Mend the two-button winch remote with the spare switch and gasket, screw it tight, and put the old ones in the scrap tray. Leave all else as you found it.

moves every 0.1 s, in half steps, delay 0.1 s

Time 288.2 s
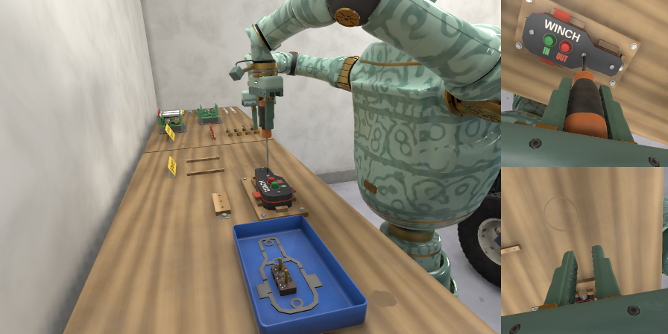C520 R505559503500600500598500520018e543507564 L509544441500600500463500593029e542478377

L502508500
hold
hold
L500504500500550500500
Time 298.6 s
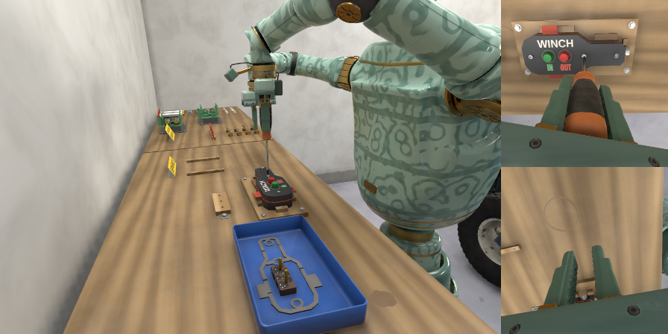C520 R505559503500600500598500520018e543507564 L509544441500600500485500599029e543476378

L502502500
L500506500500496500500
L500510500
L502508500
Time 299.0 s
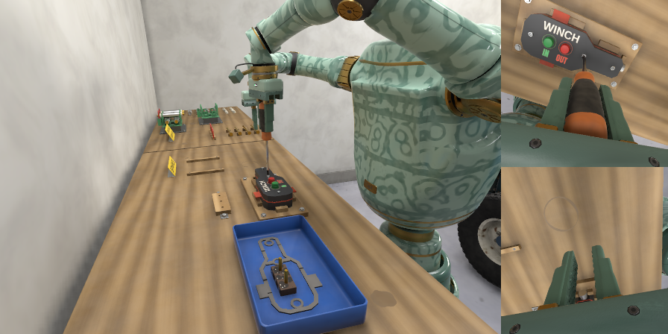C520 R505559503500600500598500520018e543507564 L509546441500600500464500593029e543476378

hold
L502502500500500500500
hold
L502502498500508500500
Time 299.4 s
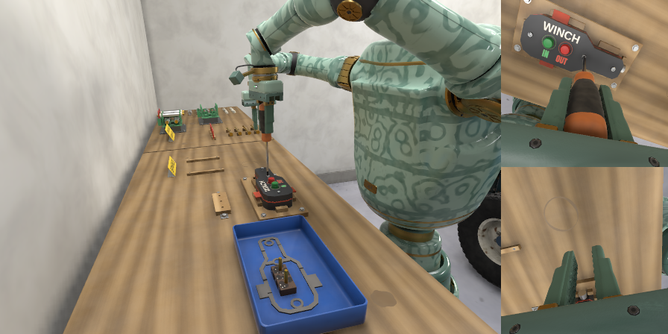C520 R505559503500600500598500520018e543507564 L509546441500600500464500593029e543476378

L502504500500548500500
L500504500500592498500
L500504500500616498500
L502506500500622498500
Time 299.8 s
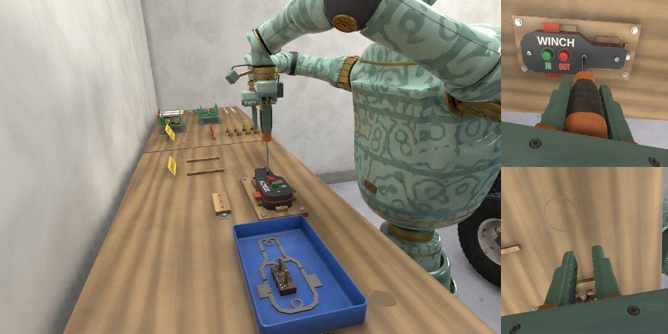C520 R505559503500600500598500520018e543507564 L509546441500600500518500598029e540482376

L502506500500622498500
L502506500500620498500
L502506500500620498500
L504506499500622498500
